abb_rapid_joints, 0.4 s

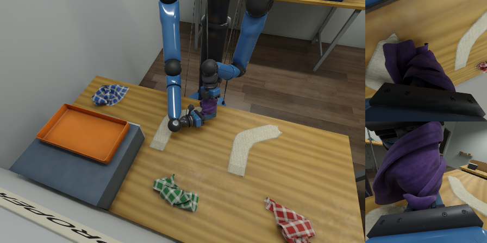R joints -21 32 43 79 -108 50, 420 137 66, -66 74 -10, 66 64 38, 21. L joints -28 -2 132 157 114 166, 420 123 102, 37 20 -91, 43 83 36, 14. Torso joints 628. Base. Camera 1004 201 885, -50 -21 -84, -33 94 -4
T_ROB_R: MoveAbsJ [-21.0,32.3,43.0,78.6,-108.5,49.6], vmax, fine, tool0;
T_ROB_R: g_MoveTo 21.4;
T_ROB_L: MoveAbsJ [-28.2,-2.0,132.0,157.2,113.8,165.8], vmax, fine, tool0;
T_ROB_L: g_MoveTo 13.8;
Set_torso [627.9];
Set_base [0.0,0.0,0.0];

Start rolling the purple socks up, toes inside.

T_ROB_R: MoveAbsJ [-21.1,32.6,42.6,78.6,-108.4,49.6], vmax, fine, tool0;
T_ROB_R: g_MoveTo 15.8;
T_ROB_L: MoveAbsJ [-29.2,-2.4,133.3,156.1,113.8,166.1], vmax, fine, tool0;
T_ROB_L: g_MoveTo 15.0;
Set_base [0.1,-0.1,0.0];
